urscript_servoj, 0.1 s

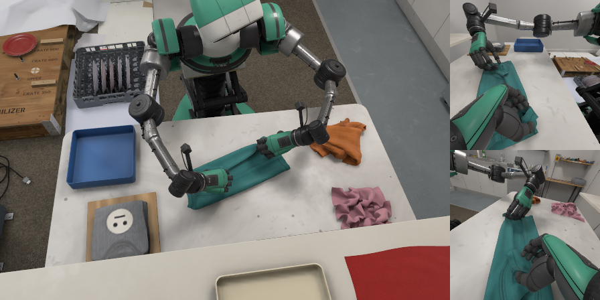R joints 105 25 -63 45 113 -102 -47, 634 -138 54, -46 8 -89, 16 99 0, 32, tips 15 23 124, 21 70 125, 4 70 125, -13 69 122, -28 69 109. L joints 96 39 -65 81 122 -89 -24, 530 81 44, -58 -11 -81, -20 98 1, 31, tips 15 -23 124, 21 -70 125, 4 -70 125, -13 -69 122, -28 -70 109. Torso joints 60. Base. Camera 1168 -263 1093, -51 15 -85, 25 97 2
servoj([1.8306, 0.4339, -1.0975, 0.7771, 1.9775, -1.7732, -0.8123]) # right
rq_move(171) # right
set_thumb([0.015, 0.023, 0.124]) # right
set_index([0.021, 0.070, 0.125]) # right
set_middle([0.004, 0.070, 0.125]) # right
set_ring([-0.013, 0.069, 0.122]) # right
set_little([-0.028, 0.069, 0.109]) # right
servoj([1.6759, 0.6773, -1.1355, 1.4192, 2.1314, -1.5520, -0.4142]) # left
rq_move(172) # left
set_thumb([0.015, -0.023, 0.124]) # left
set_index([0.021, -0.070, 0.125]) # left
set_middle([0.004, -0.070, 0.125]) # left
set_ring([-0.013, -0.069, 0.122]) # left
set_little([-0.028, -0.070, 0.109]) # left
set_torso([0.060])
set_base([0.000, 0.000, 0.0000])

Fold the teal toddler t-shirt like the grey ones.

rq_move(174) # right
set_thumb([0.015, 0.025, 0.124]) # right
set_middle([0.004, 0.070, 0.126]) # right
set_ring([-0.013, 0.070, 0.122]) # right
set_little([-0.027, 0.072, 0.109]) # right
rq_move(175) # left
set_thumb([0.015, -0.025, 0.124]) # left
set_index([0.021, -0.070, 0.126]) # left
set_ring([-0.013, -0.070, 0.122]) # left
set_little([-0.027, -0.071, 0.109]) # left
set_base([0.000, 0.000, 0.0001])
